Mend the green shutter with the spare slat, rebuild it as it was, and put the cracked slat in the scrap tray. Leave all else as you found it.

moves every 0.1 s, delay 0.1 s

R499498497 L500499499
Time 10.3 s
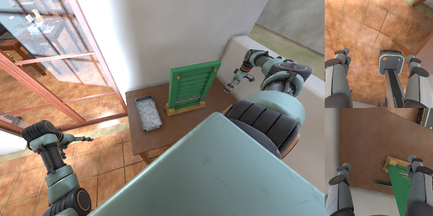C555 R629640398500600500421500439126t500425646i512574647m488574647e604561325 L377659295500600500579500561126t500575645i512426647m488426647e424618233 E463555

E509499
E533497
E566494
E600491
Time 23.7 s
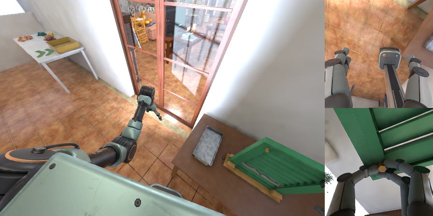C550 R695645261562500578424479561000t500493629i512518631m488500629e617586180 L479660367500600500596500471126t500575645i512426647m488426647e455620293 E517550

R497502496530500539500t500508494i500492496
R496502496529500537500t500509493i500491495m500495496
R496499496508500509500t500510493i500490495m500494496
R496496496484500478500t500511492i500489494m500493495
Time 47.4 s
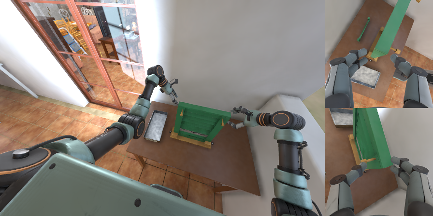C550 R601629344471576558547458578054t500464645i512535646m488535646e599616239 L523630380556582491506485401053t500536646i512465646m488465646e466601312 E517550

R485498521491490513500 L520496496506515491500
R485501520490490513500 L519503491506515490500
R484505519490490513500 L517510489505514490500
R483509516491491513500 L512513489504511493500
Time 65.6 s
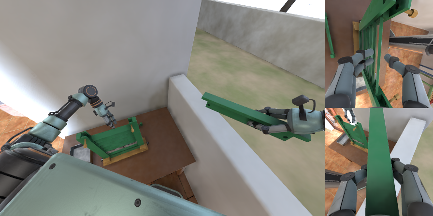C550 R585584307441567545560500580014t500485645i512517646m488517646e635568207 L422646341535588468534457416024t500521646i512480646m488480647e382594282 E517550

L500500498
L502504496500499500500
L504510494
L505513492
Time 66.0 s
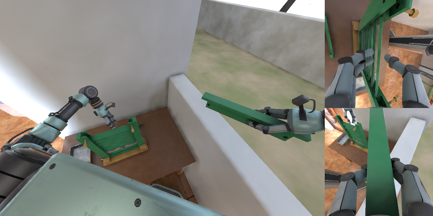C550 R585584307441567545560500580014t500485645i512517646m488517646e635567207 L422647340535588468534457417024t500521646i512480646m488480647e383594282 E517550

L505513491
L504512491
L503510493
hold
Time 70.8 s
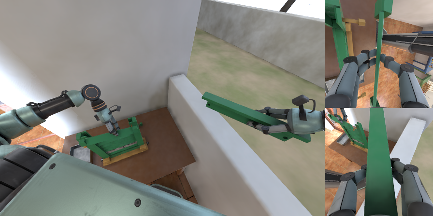C550 R585584307441567545560500580014t500485645i512516646m488516646e635568207 L439631317530587461532452418002t500509645i512490646m488490646e370570279 E517550

L502545464
L497547466501500500500
L494549467
L493547469502500500500
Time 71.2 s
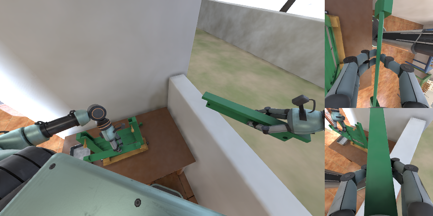C550 R585584307441567545560500580014t500485645i512516646m488516646e635568207 L441649302528587459532451419002t500509645i512490646m488490646e371579270 E517550

L491547470502499500500
L489547470503499501500
L487548470503499501500
L486548471503499500500
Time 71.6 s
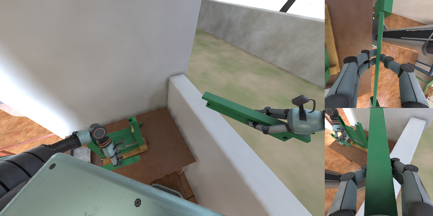C550 R585584307441567545560500580014t500485645i512516646m488516646e635568207 L438670289529588462533454418002t500509645i512490646m488490646e374589254 E517550

L485548471
L483547472502499500500
L481547475503499500500
L478548477502499499500
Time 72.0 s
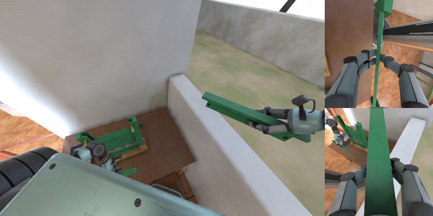C550 R585584308441567545560500580014t500485645i512516646m488516646e635568207 L432690278530589465534456417002t500509645i512490646m488490646e381597239 E517550

L477547479502499499500
L474547481
L472546483501499499500
L473546484501498499500
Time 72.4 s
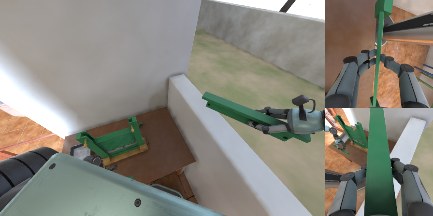C550 R585584308441567545560500580014t500485645i512516646m488516646e635568207 L422711269531589468534458416002t500509645i512490646m488490646e388604232 E517550

L478545487
L484542492
L491535496
L497527498
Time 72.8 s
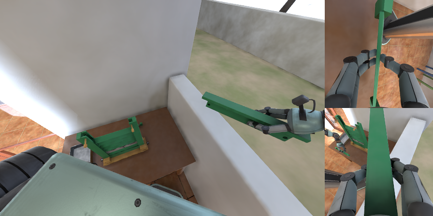C550 R585584308441567545560500580014t500485645i512516646m488516646e635568207 L413730264533589469535458417002t500509645i512490646m488490646e398613236 E517550

L499519499
L500512499
L499505499
hold
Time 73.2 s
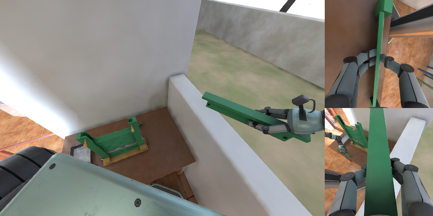C550 R585584308441567545560500580014t500485645i512516646m488516646e635568207 L412738263533589469535458417002t500509645i512490646m488490646e404619241 E517550

L499500499
hold
R499499500 Lt500486493i500513494m500513494
R495500505502499501500 Lt500495498i500504498m500505498
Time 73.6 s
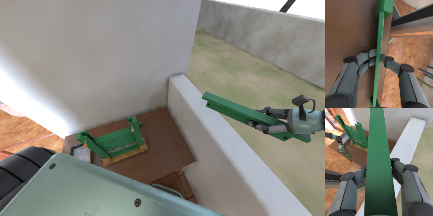C550 R585584308441567545560500580014t500485645i512516646m488516646e635568207 L412739264533589469535458416002t500509645i512490646m488490646e404619242 E517550

R491502512503497503500 L500500499t500501500i500499500m500499500
R486503519504496503500 Lt500502500i500498500m500498500
R484503523504496503500 Lt500503500i500497500m500497500
R482503524504496503500 Lt500504500i500496500m500496500
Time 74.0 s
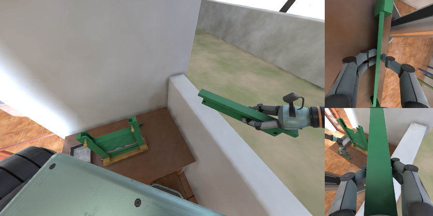C550 R581585314437563545557499582014t500485645i512516646m488516645e629587218 L412739263533589469535458416007t500512645i512488646m488488646e404619242 E517550

R479503527504495503500 L499500500t500508500i500493500m500493500
R475502531504494503500 L499500499
R472501535503494503500 L498497501t500505500
R470501540503494502500 L497489505t500503500
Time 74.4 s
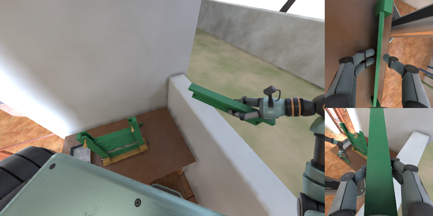C550 R572587326430558543551497586014t500485645i512516646m488516645e612606240 L412739263533589469535458416020t500519645i512482646m488481646e404619242 E517550

R468501542503493502500 L498480511i500499500
R467500541502493502500 L504471516
R467499539501493501500 L513466521499501501500
R467498537501493500500 L524465524498502502500
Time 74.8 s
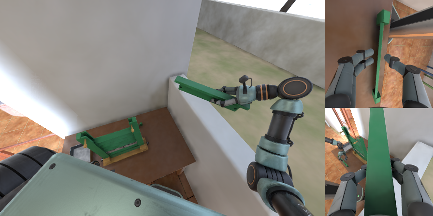C550 R559588343425555537542496591014t500485645i512516646m488516645e590610263 L413730269532589469535458416023t500521645i512481646m488480646e400616239 E517550

R466497538501493500500t500519491m500486495 L532463526498503502500
R466496537501493499500 L532462526498503502500
R464494536500492498500 L530459527499502502500
R462492532499491497500 L524457526499502502500
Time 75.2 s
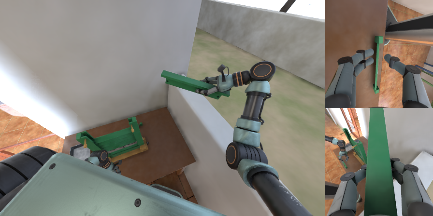C550 R544587359422555528531495595014t500485645i512516646m488516645e573602279 L425715280528590465534457416024t500521645i512480646m488480646e397614238 E517550

R459489529498490495500 L519454526
R458487524497489493500 L514452526499501501500
R461487517497489493500 L510450525
R472489510498492494500 L507450525
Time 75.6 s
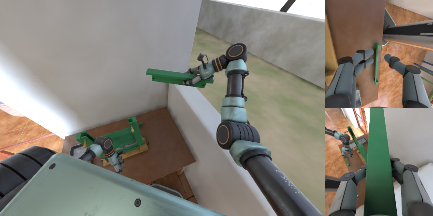C550 R527584371423562513515498599014t500485645i512516646m488516645e562584291 L433696291525590464533457416024t500521645i512480646m488480646e393612243 E517550

R484492504499495496500 L505451525
R494494500 L504449527499501499500
L502452528
L499452531
